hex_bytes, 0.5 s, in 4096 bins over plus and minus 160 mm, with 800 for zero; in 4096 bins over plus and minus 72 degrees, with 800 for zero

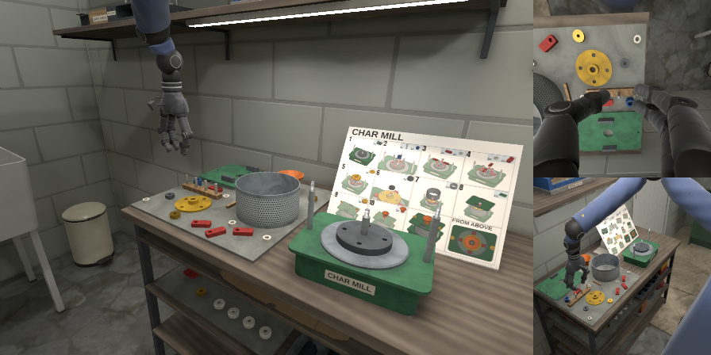R -291 250 953, -1 100 1, -75 -1 66, 38, tips 0 -31 177, 15 29 178, -15 29 178. Base. Camera 433, 0 35 94, 100 -1 0

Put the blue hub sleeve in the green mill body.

69087F9BD80580282DC05800800800800800800800800800800800800
